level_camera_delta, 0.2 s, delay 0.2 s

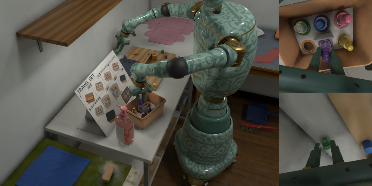R -172 1076 1853, -37 93 1, 65 27 -71, 24. L -9 1025 1188, 1 100 0, -90 1 -44, 22. Base. Camera 1898, -1 63 78, 100 2 0

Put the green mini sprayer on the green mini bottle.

R492521501501500499500 L501525500500500501478 B500500500
